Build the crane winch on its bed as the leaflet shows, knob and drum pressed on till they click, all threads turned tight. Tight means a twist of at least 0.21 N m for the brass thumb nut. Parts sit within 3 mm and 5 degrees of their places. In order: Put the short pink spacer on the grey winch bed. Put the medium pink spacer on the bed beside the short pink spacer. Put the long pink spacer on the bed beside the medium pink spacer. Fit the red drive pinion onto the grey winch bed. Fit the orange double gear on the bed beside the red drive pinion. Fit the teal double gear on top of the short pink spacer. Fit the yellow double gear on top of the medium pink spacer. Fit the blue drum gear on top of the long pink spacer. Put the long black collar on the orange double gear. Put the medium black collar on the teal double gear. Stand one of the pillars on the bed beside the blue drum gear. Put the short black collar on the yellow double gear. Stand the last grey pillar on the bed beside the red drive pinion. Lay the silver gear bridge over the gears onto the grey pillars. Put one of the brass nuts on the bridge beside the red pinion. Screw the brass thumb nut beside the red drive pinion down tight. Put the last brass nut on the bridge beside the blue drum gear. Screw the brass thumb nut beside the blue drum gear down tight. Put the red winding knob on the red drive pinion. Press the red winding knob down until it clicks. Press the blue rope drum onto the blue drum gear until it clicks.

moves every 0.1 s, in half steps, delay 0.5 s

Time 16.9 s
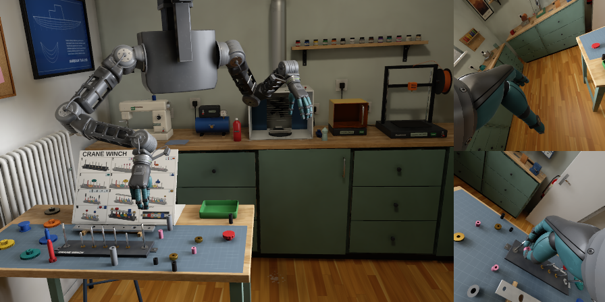C516 R425624538500600500494500400006t516539622i523559624m506560624r490543556e343558600 L572573652500600499462501592096t515512623i521394624m504394625r487393622e526563748

hold
hold
hold
hold
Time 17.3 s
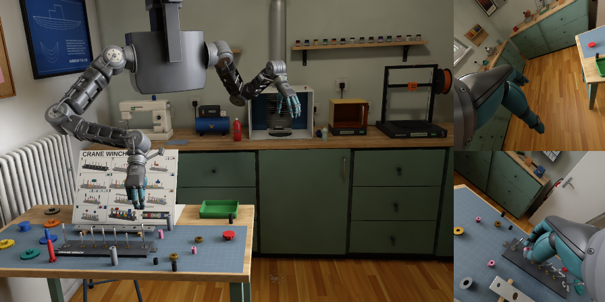C516 R422624538500600500499500400006t516539622i523559624m506560624r490543556e339558597 L564573658500600499457501590096t515512623i521394624m504394625r487393622e516563752

hold
R500490500
R497480500
R486474496500502500500t502511496m499493497
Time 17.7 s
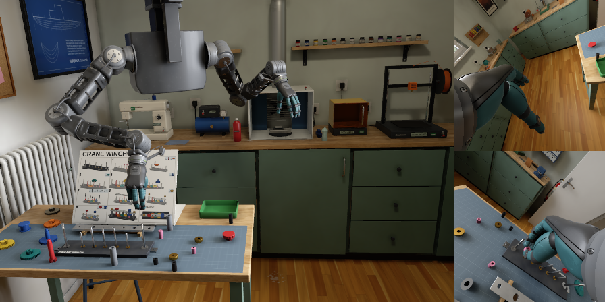C516 R423624538500600500499500400006t516539622i523559624m506560624r490543556e339558597 L565573658500600499458501591096t515512623i521394624m504394625r487393622e516563752

R468476491
R441500483500504500500
R421526477500506500500
R405542475500506500500
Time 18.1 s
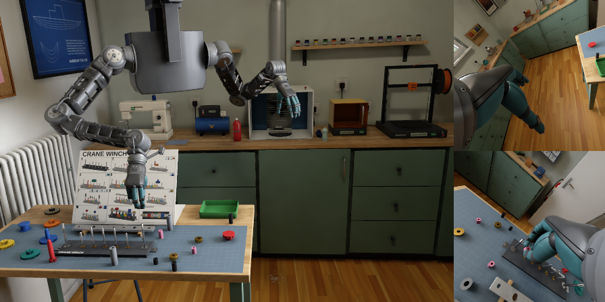C516 R422622538500600500499500400006t516539622i523559624m506560624r490543556e339557597 L565573658501600499457501591096t515512623i521394624m504394625r487393622e516563752

R404544473500506500500
R414542475
R432536481500504500500t500511496m500495498e478478506
R455532489500506500500
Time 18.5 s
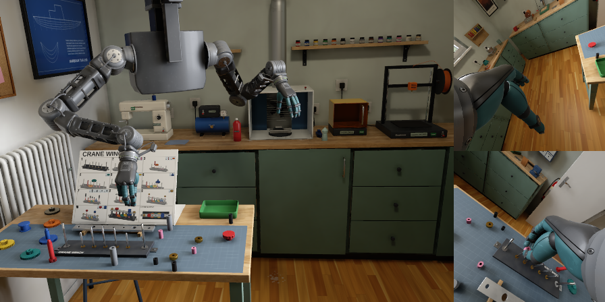C516 R409623534500600500495500400005t517539623i523559624m506559624r490543556e332552599 L565573658500600499457501591096t515512623i521394624m504394625r487393622e516563752

R478526493
R493518498
hold
R500500500
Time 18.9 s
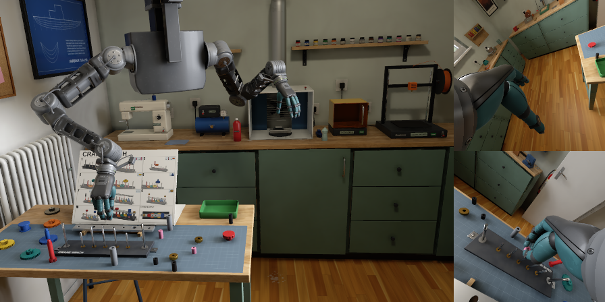C516 R393631529500600500493500400005t517538623i523559624m506559624r490543556e325547602 L565573658500600499457501591096t515512623i521394624m504394625r487393622e516563752

hold
hold
hold
R500502506494500500500
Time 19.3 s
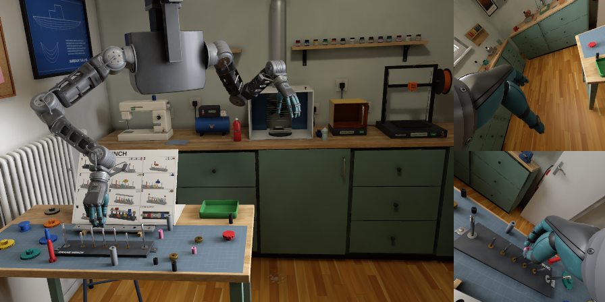C516 R390635528500600500491500400005t517539623i523559624m506559624r490543556e325547602 L565573658501600499457501591096t515512623i521394624m504394625r487393622e516563752

R501506510489500499500t499511496
R500512508490500498500
R501514501
R500512497
R501510499
R500506500
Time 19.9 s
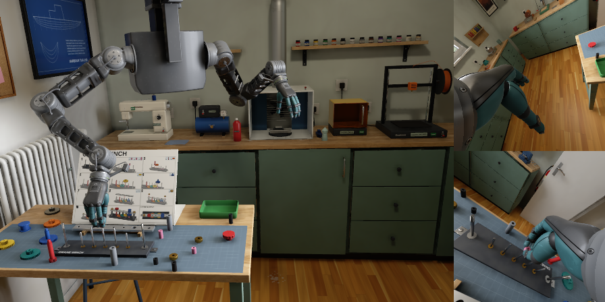C516 R390635529500600496491496400005t516539623i523559624m506559624r490543556e325548603 L565573658500600499457501591096t515512623i521394624m504394625r487393622e516563752

hold
hold
hold
R500520500
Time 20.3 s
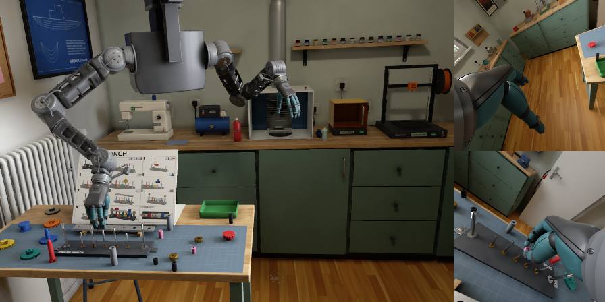C516 R390638529501600494491495401005t515539623i523559624m506559624r490543556e325549604 L565573658501600500457501591096t515512623i521394624m504394625r487393622e516563752

R500538500
R501546501
R500544500
R500544500
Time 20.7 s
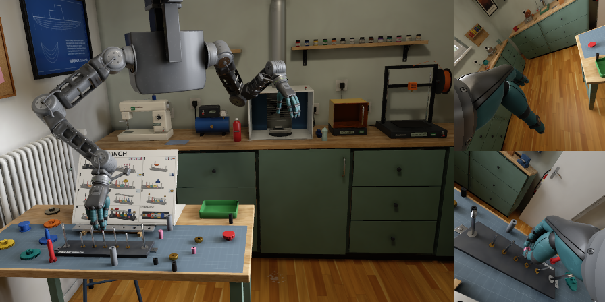C516 R390638529501600494491495401005t515539623i523559624m506559624r490543556e325549604 L565573658501600500457501591096t515512623i521394624m504394625r487393622e516563752

R500542500
R500532500
R499520501
hold
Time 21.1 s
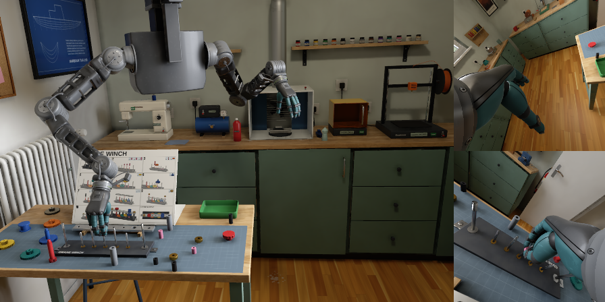C516 R390646529501600495491495401005t515539623i523559624m506559624r490543556e329554605 L565573658501600500457501590096t515512623i521394624m504394625r487393622e516563752

R500502500
hold
hold
R500498500t500505498i500497499m500497498
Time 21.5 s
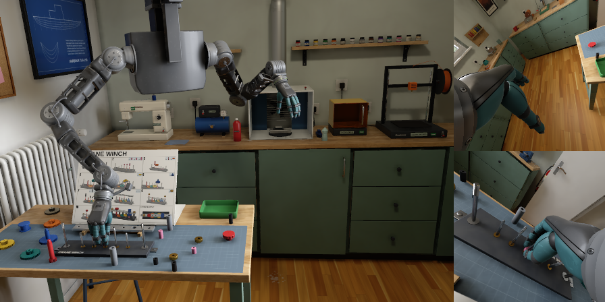C516 R390654529501600495491495401005t515539623i523559624m506559624r490543556e332558606 L565573658501600500457501591096t515512623i521394624m504394625r487393622e516563752

R500496500t500499500i500499500m500499500
R500494500t500498500i500502500m500502500
R500490500t500496500i500505500m500504500
R500476500t500491500i500509500m500508500r500499502
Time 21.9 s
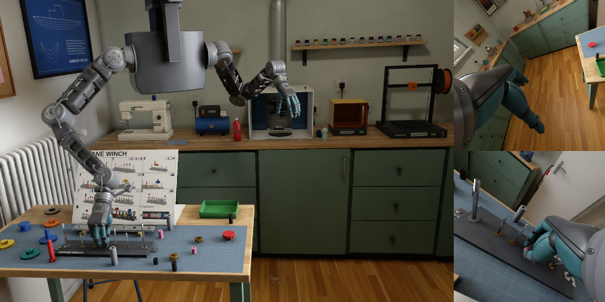C516 R390654529501600494491495401005t515539623i523559624m506559624r490543556e332558606 L565573658501600500457501591096t515512623i521394624m504394625r487393622e516563752

R500456500501496501500t500490501i500509500m500508500r500499505e479468489
R500430500501494501500i500505501m500505501r500499505
R503414497503494500500t500496501r500499506
R523416496503494500500t500498501r500499505
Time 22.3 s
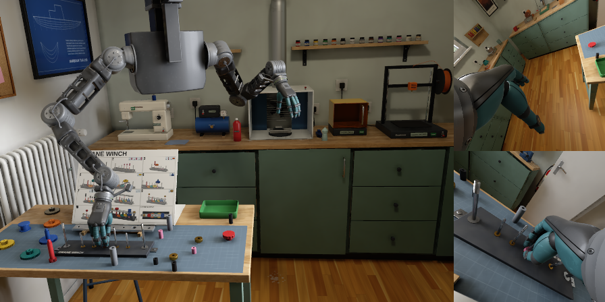C516 R390653529501600494491495401009t515536623i523560625m506561625r490543556e331558606 L565573658500600499457501591096t515512623i521394624m504394625r487393622e516563752

R547426493501492499500m501500500r500499504
R576450489501492499500
R594476485501494501500
R606492483501494501500e570546470
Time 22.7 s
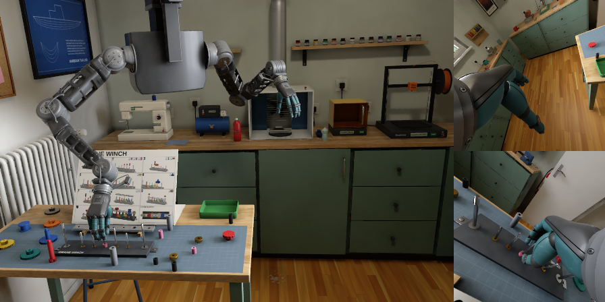C516 R390642529500600495493495400028t515526624i523569625m506569625r490541561e326549604 L565573658500600499457501591096t515512623i521394624m504394625r487393622e516563752

R606496483501494501500
R603496483501492501500
R604500484501492499500
R601510484501494499500
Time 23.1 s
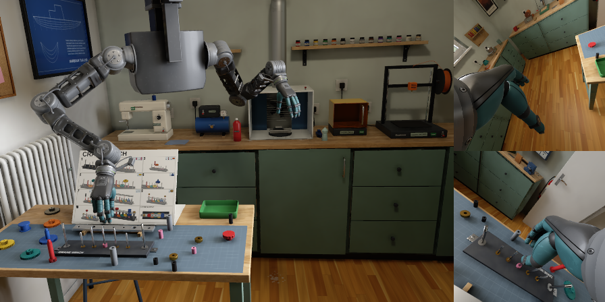C516 R405628527501600496499496400029t515525624i523569625m507569625r490540566e330551600 L565573658500600500457501590096t515512623i521394624m504394625r487393622e516563752

R599522484500494500500
R594538485500494500500e592522482
R590552487500494500500
R584558486500492500500
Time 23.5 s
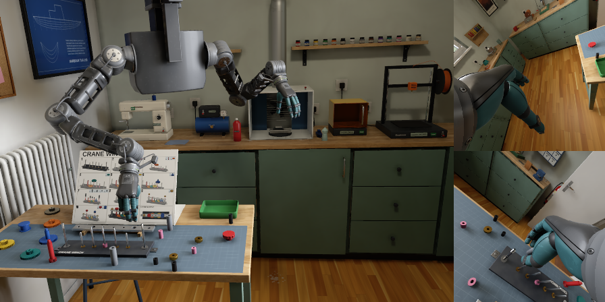C516 R428628524501600498505498400029t515525624i523569625m507569625r490540566e347560594 L565573658501600500457501591096t515512623i521394624m504394625r487393622e516563752

R584558489500492500500
R573552488500494500500
R561544491500494500500
R540536494500494500500
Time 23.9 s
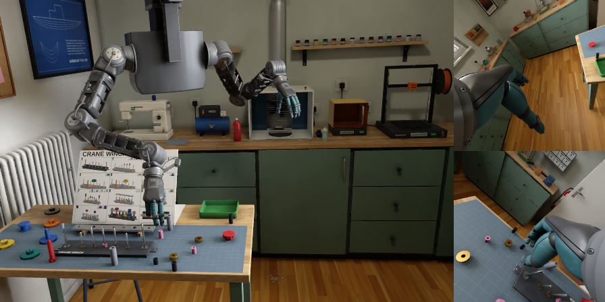C516 R448635520500600499509499400029t515525624i523569625m507569625r490540566e368565590 L565573658501600500457501590096t515512623i521394624m504394625r487393622e516563752

R521526497500496500500
R509514498500498500500
hold
hold
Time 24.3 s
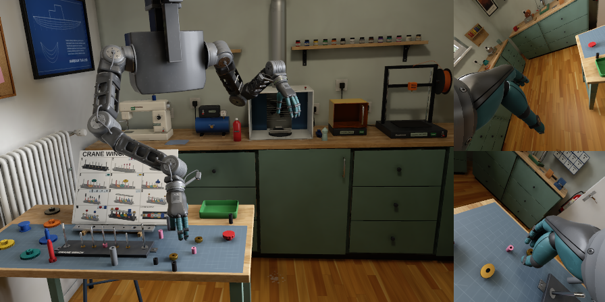C516 R464646518500600499514499401029t515525624i523569625m507569625r490540566e388566590 L565573658501600500457501590096t515512623i521394624m504394625r487393622e516563752

hold
R499516501
R500530503
R501532504
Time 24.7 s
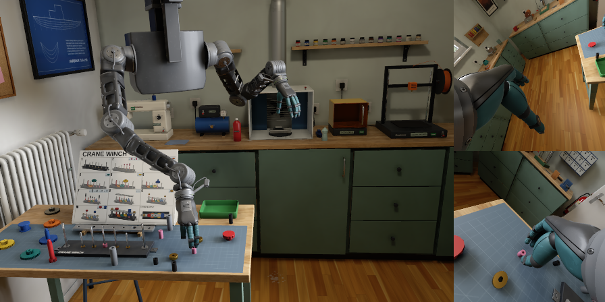C516 R467650518500600500516500401029t515525624i523569625m507569625r490540566e394566591 L565573658501600500457501591096t515512623i521394624m504394625r487393622e516563752

R500524500
R499512499
hold
hold
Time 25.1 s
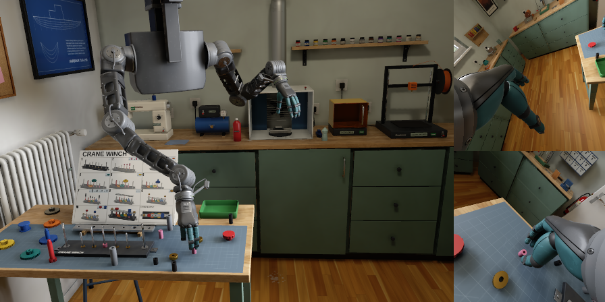C516 R467654518500600500516500401029t515525624i523569625m507569625r490540566e396566592 L565573658501600500457501590096t515512623i521394624m504394625r487393622e516563752

Rt500511500i500488500m500488500
Rt501505499i500498499m500498499
Rt500504500i500496500m500497500
Rt500504500i500495500m500495500
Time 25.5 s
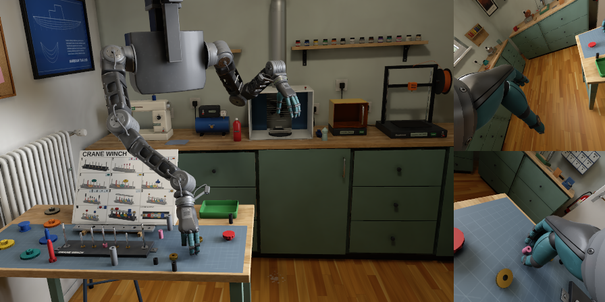C516 R467656518500600500516500401029t515525624i523569625m507569625r490540566e399566593 L565573658501600500457501591096t515512623i521394624m504394625r487393622e516563752

Rt500503500i500496500m500496500
Rt500504500i500495500m500495500
Rt500505499i500496499m499497499
Rt501511497i499493498m499495498r500500497
Rt502516494i498492497m499493497
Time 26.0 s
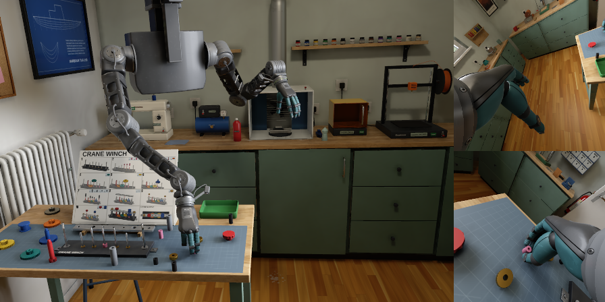C516 R467656518500600500516500401018t515531624i524564626m507564625r490540566e399566593 L565573658500600500457501591096t515512623i521394624m504394625r487393622e516563752

Rt502512496i499494498m500496498r500500497
R500496500t502509497r500500497
R500486500t501508498i499493498
R497474500r500500497
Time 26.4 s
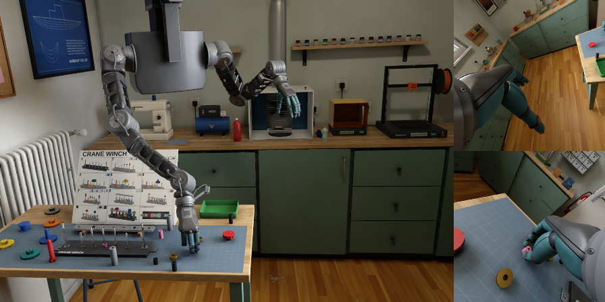C516 R467656518500600500516500401008t515535624i524558626m506558625r490540566e399566593 L565573658501600500457501591096t515512623i521394624m504394625r487393622e516563752

R490462501t501508498i498494498r500501497
R473454503500502500500t502507497i498495498m500497499e437498487
R449448506t502506498m500498500r500501498
R430444509500502500500i499496498r500501498
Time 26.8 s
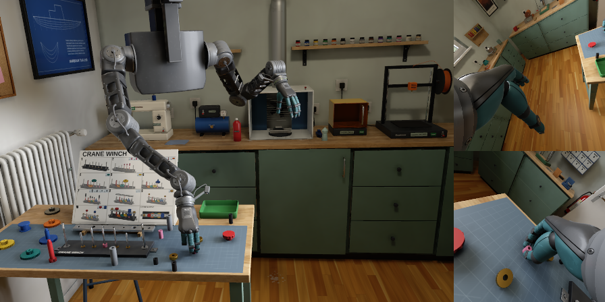C516 R467655518500600500516500401005t515537624i524558625m506557624r490540561e397566592 L565573658501600500457501591096t515512623i521394624m504394625r487393622e516563752

R420444513503504500500t502509497i499494498m500497499
R417444512t502511497i499493498m500496498r500501499
R416442511500502500500t502512496m500495498
R412448512500502500500
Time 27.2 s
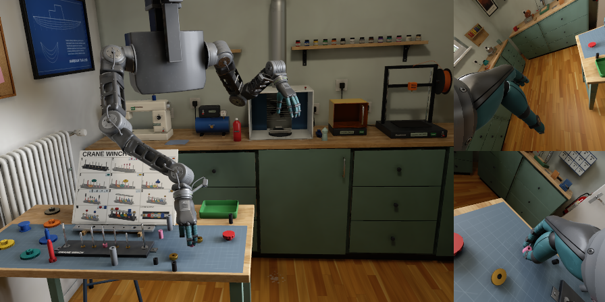C516 R462645519500600499516499401006t515536624i523557625m506557625r490541558e384566590 L565573658500600499457501591096t515512623i521394624m504394625r487393622e516563752

R410456513t502510497m500496498e408466508
R406468512503504500500t502509497m500497498r500501500e410462511
R402484513t502508498i498494498e417462518
R400502514500504500500t502507498m500497499e422462524
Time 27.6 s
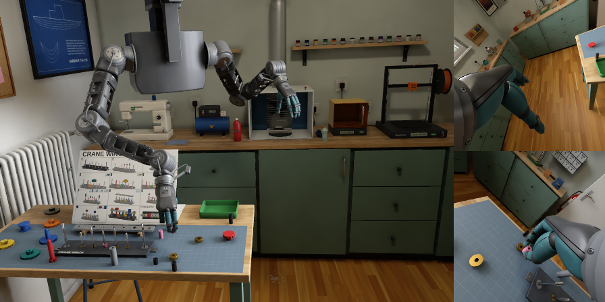C516 R444633521500600499513499401005t515537624i524557625m506557625r490543556e362564591 L565573658500600499457501591096t515512623i521394624m504394625r487393622e516563752

R400514514
R409520512500502500500m500498499
R421522511501502501500i499495498
R446522508t501507498
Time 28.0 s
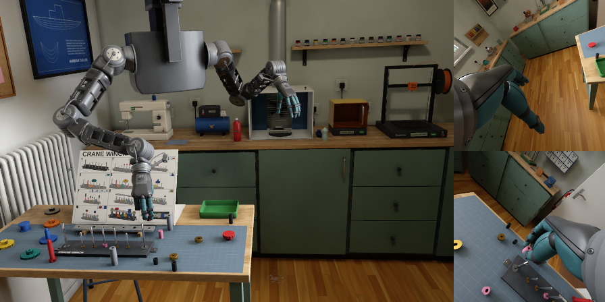C516 R423626524500600500511500401006t515537624i524557626m506557624r490543556e343557594 L565573658500600499457501591096t515512623i521394624m504394625r487393622e516563752

R470524505500502500500
R489520502t501508497i499494498
R497510500500502500500t502509497m500497499
Ri499493498
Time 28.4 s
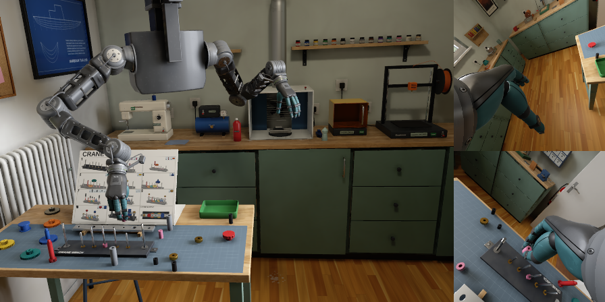C516 R404630527500600500509500400006t515536624i523557626m506557625r490544556e329549599 L565573658500600499457501591096t515512623i521394624m504394625r487393622e516563752

R500500500t502511496i498492497m499495498
hold
R501502501499500499500m500496498
R500504503493500495500
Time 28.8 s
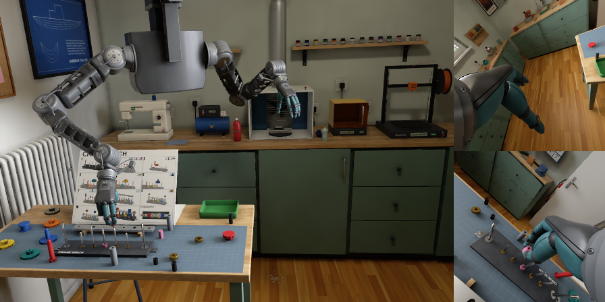C516 R400633527500600500508500400006t515536624i524557625m506557625r490544556e328549600 L565573658500600500457501590096t515512623i521394624m504394625r487393622e516563752

R500508503492500497500t502508498i499494498m500498499
R500512503t502509498
R501514501499500499500m500497499
R500514500
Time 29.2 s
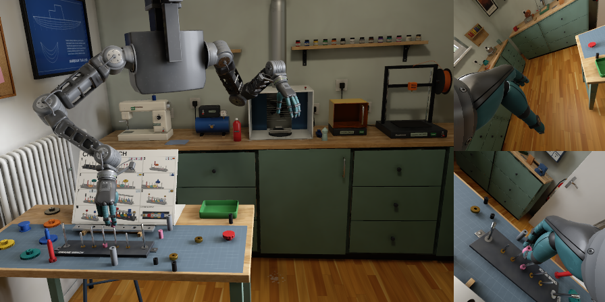C516 R400634527500600499508499400005t515537623i523557625m506557624r490544556e328549600 L565573658501600500457501591096t515512623i521394624m504394625r487393622e516563752

R499510499
Rt502506498i499495498m500498499
Rt502505498
Rt502504499i499496499m500499500r500499501
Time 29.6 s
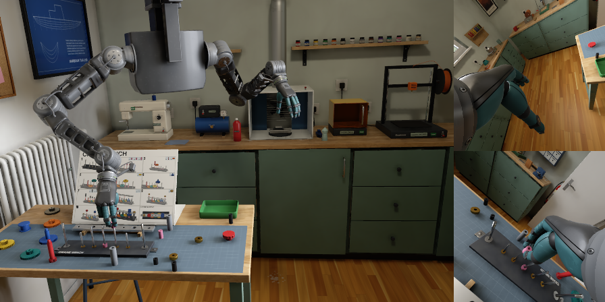C516 R400636528502600496508495400006t515536624i524557625m506557625r490544556e328550602 L565573658501600499457501591096t515512623i521394624m504394625r487393622e516563752

hold
R500510500t502508498i499495498
R500528500t501507498
R501540501t501506498
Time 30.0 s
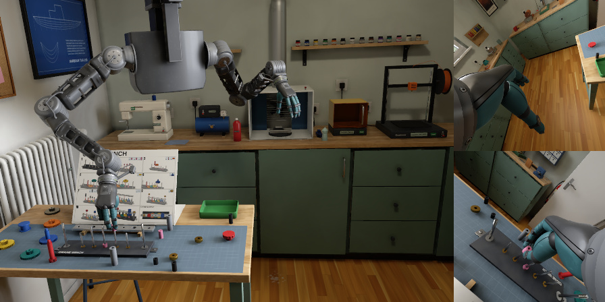C516 R400637528502600496508496400006t515536624i524557625m506557625r490544556e328551602 L565573658501600500457501591096t515512623i521394624m504394625r487393622e516563752

R501544501t501505499i499496499
R500544500r500500501
R499546501
R500538500e516516499
